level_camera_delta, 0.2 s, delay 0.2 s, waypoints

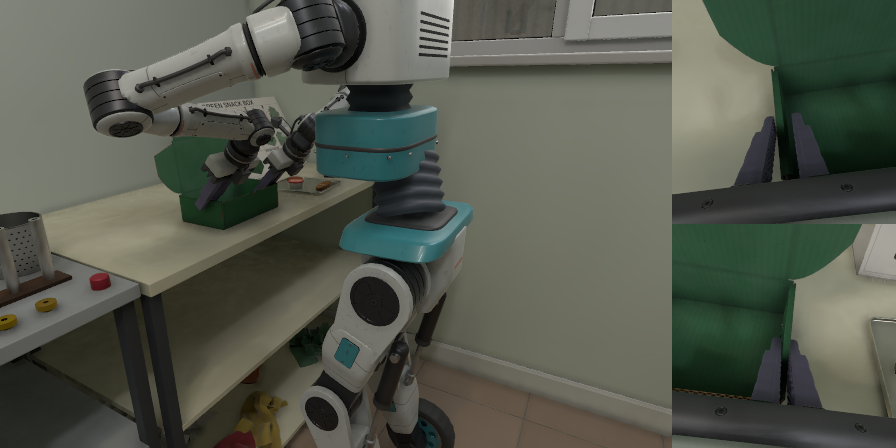R -219 320 1208, -61 71 35, 50 -1 87, 8. L -322 301 1029, -59 73 34, 50 0 87, 22. Base. Camera 1143, 0 33 94, 100 1 0

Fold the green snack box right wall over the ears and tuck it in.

R500500499499500500501 L499455521487500477500 B500500500
